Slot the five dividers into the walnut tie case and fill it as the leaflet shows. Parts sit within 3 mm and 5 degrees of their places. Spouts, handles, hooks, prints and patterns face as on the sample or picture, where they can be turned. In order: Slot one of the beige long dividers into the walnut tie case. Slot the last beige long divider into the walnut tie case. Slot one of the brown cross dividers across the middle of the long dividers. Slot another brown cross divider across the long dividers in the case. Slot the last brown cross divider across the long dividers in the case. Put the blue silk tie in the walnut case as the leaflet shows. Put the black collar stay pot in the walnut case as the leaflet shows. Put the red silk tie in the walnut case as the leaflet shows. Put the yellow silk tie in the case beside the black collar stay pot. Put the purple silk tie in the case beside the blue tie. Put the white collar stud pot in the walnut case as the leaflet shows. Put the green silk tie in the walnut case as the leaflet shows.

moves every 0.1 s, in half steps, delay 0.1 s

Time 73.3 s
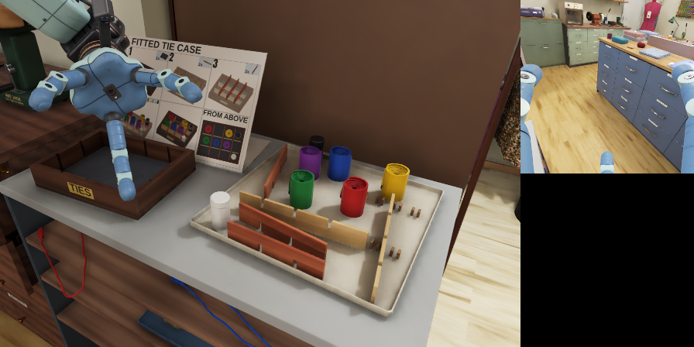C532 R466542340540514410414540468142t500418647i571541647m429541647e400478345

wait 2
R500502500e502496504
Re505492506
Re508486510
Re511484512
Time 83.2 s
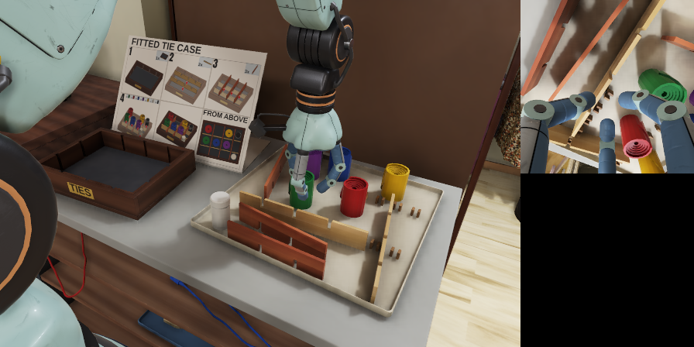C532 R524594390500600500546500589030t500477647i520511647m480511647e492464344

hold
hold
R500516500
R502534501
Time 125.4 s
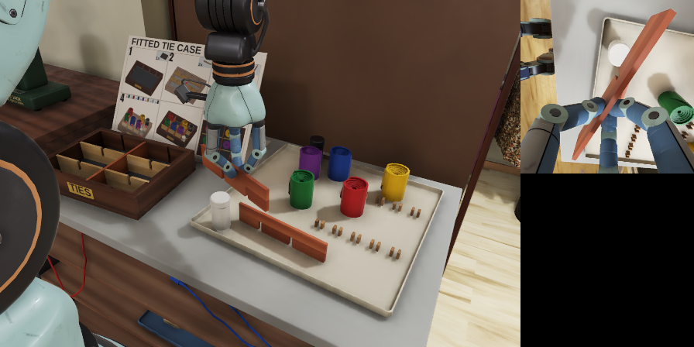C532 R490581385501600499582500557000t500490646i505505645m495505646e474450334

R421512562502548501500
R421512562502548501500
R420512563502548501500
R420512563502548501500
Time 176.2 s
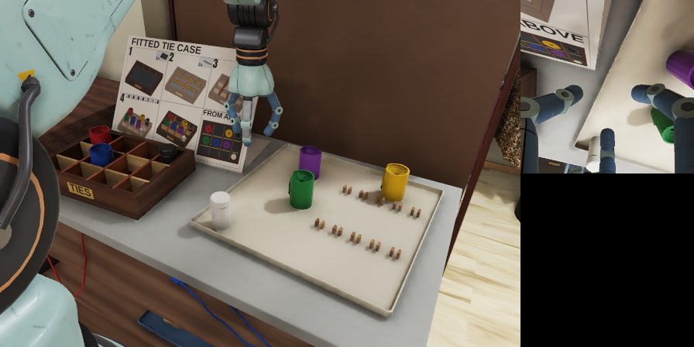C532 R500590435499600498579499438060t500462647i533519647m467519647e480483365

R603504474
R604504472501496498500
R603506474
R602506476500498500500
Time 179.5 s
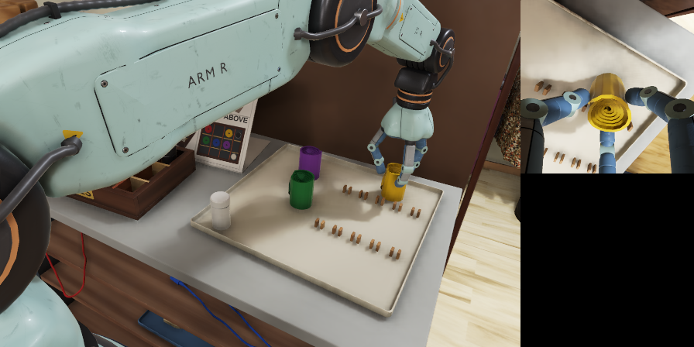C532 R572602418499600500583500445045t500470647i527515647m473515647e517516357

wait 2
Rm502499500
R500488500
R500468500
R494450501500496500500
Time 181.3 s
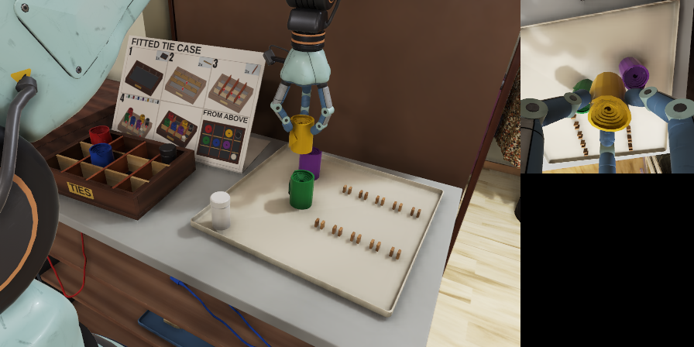C532 R520579428500600500593500538043t500471646i526515646m474515647e489477358

R393482521499444502500
R393482521500444500500
R396484520500444500500
R396484520499444502500
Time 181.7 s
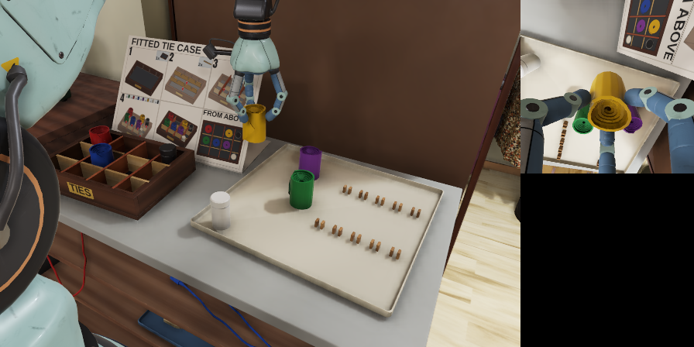C532 R497576432501600500568500574043t500471646i526515646m474515647e477472359

R393482521499444502500
R393484521499444502500
R393484521499444502500
R393484521500442500500
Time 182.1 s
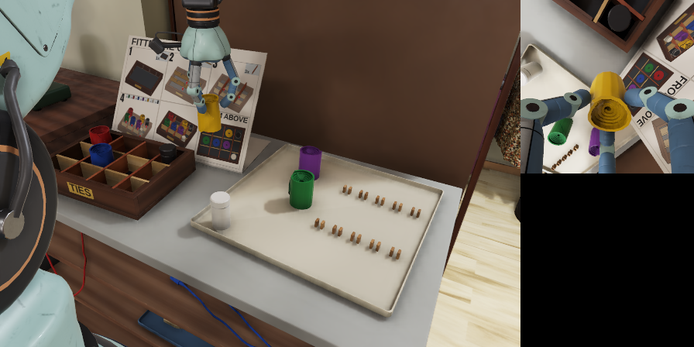C532 R473572436500600499530501595043t500471646i526515646m474515647e466470360

R396484520502442501500
R403486518499448502500
R410486518499454502500
R427500515500462500500
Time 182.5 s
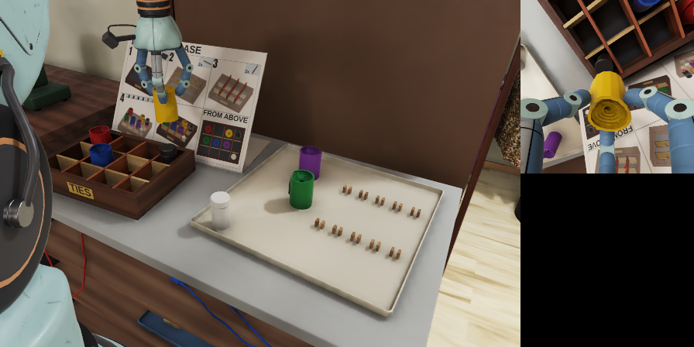C532 R451569440501600499489501599043t500471646i526515646m474515647e456470361

R444524510502470501500
R463550508502480501500
R478570507500488500500
R488574504499494502500
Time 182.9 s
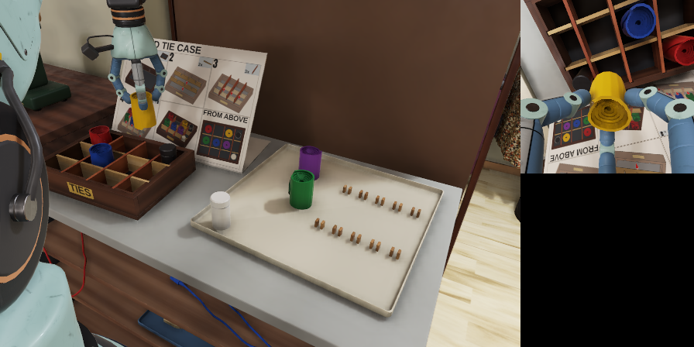C532 R440576442501600500469500595043t500471646i526515646m474515647e450474364

R496558499
R501534498502500501500
hold
R500502500
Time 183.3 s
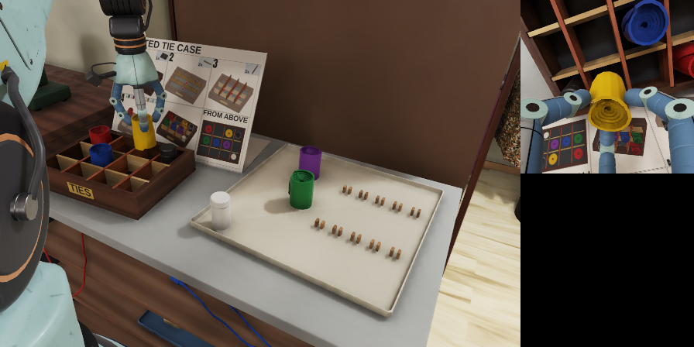C532 R439587442500600500467500594043t500471646i526515646m474515647e449481368

hold
hold
R500500500
R501512498504500498500
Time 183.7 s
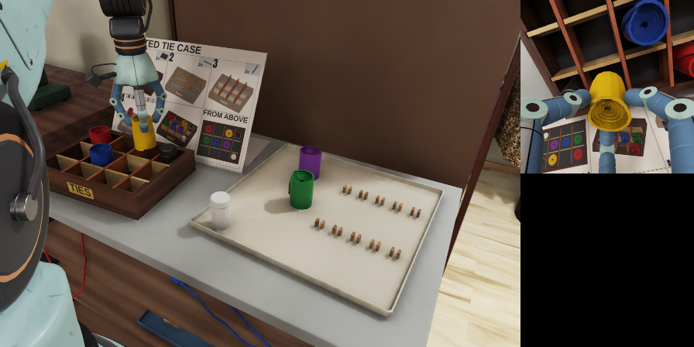C532 R438587442500600500467500594043t500471646i526515646m474515647e449481368

R501526498507500497500
R501538498
R501542498
R501542498
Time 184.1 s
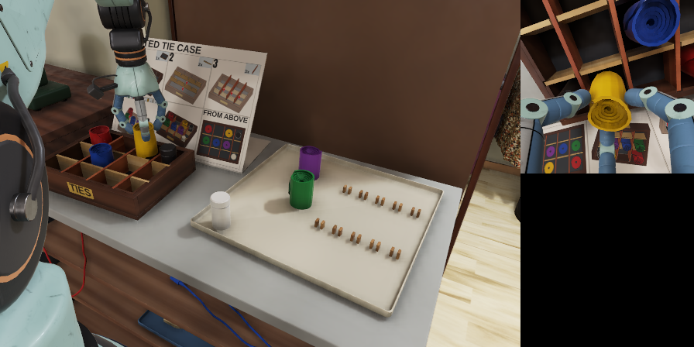C532 R439593442501600503467498594043t500471646i526515646m474515647e448482369

R500536500
R500528500
R500518500
R500508500
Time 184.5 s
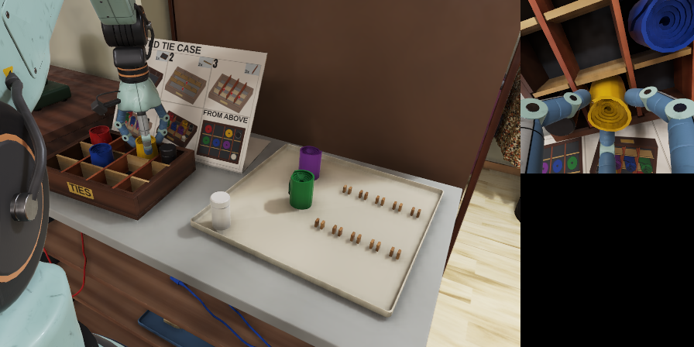C532 R439600442501600503467498594043t500471646i526515646m474515647e448486371

hold
hold
R500502500
Rt500496500i503502500m497502500
R500502500t500492500i506504500m494504500
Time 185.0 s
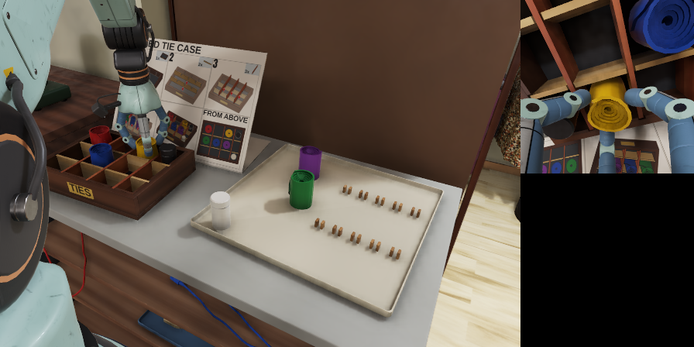C532 R439601442501600503467498594043t500471646i526515646m474515647e448487372

Rt500491500i507504500m493504500
hold
hold
R500480500
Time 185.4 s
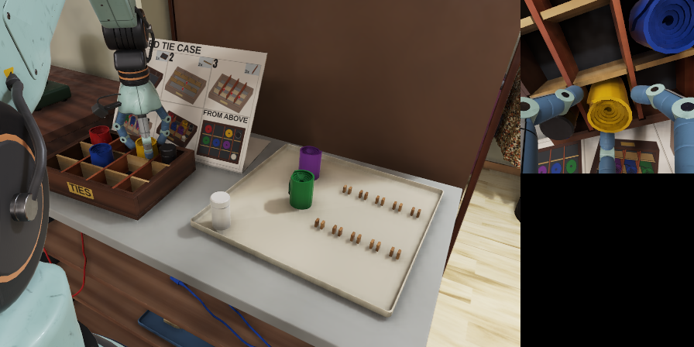C532 R439601442501600503467498594059t500462646i532519646m468519647e448487372

R501460498
R511448495500498500500
R526446491498494499500
R553456483498490499500
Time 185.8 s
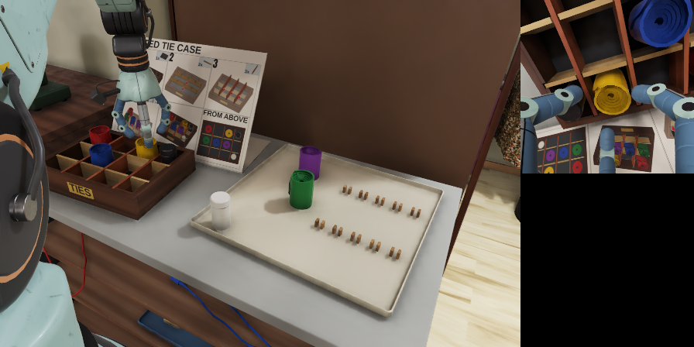C532 R441593441501600503466498594060t500462646i533519646m467519647e449482369

R576474475500488500500
R589490469500484500500
R597500470498482499500
R600506472497484501500
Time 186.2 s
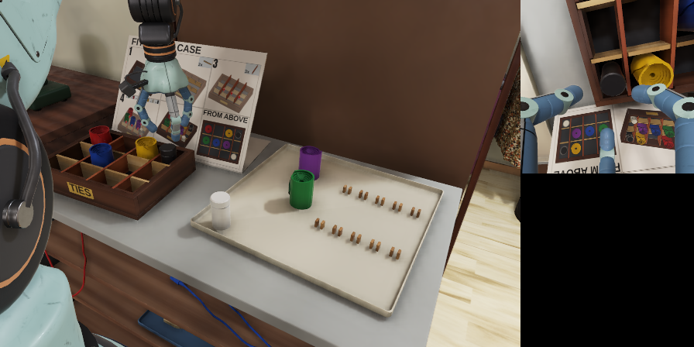C532 R458588436501600503456498590060t500462646i533519646m467519647e457475365

R599508476497484501500
R599508483498484499500
R600506489498484499500
R599506493498484499500
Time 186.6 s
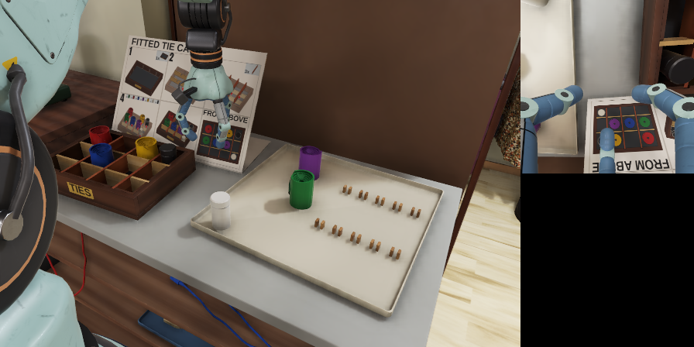C532 R480589432500600501445499584060t500462646i533519646m467519647e468474363

R602508497498484499500
R601508505498484499500
R602508510498484499500
R602508515500484500500
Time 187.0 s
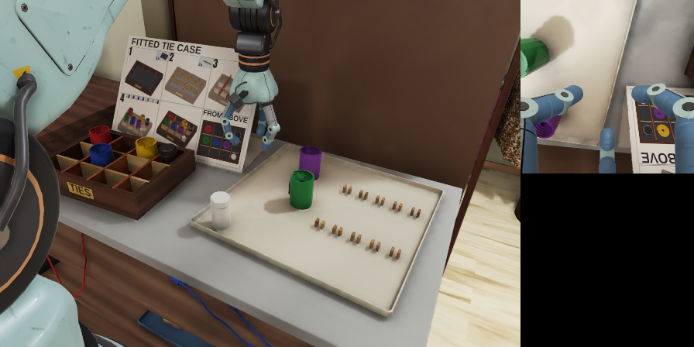C532 R502591432500600500435500576060t500462646i533519646m467519647e479479363

R598506517500484500500
R593506516498486499500
R580506514498488499500
R561506513501490498500
